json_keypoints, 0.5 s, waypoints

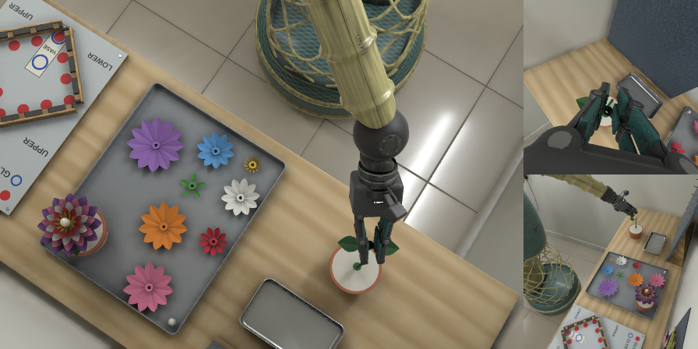R 803 196 212, 66 25 -71, 35 -94 -1, 15. Camera 985 50 1382, -20 -6 -98, -32 95 0
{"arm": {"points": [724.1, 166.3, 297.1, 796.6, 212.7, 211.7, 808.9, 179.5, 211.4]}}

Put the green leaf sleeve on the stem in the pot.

{"arm": {"points": [750.7, 167.6, 295.1, 823.6, 213.0, 209.6, 835.2, 181.9, 209.4]}}
